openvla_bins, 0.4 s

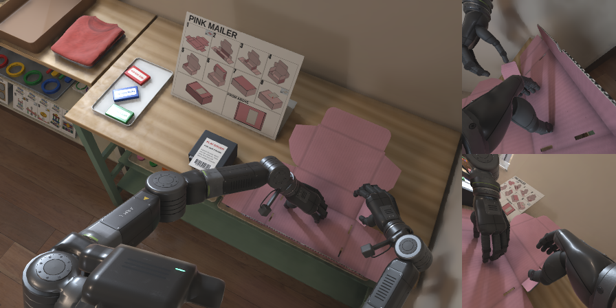R 364 147 1184, -18 8 98, -15 -99 6, 52, tips 15 14 124, 21 81 126, 4 81 126, -13 81 122, -27 84 109. L 216 177 1275, 8 40 91, -90 -37 24, 83, tips 15 2 124, 21 -96 125, 4 -96 125, -12 -97 122, -27 -97 106. Base. Camera 1924, 1 -54 -84

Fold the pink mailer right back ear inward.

131 126 128 107 126 81 235 128 119 128 128 137 128 128 137 128 128 139 128 128 135 125 128 128 128 128 128 128 181 128 129 128 128 128 128 128 128 128 128 128 128 128 128 128 128 128 128
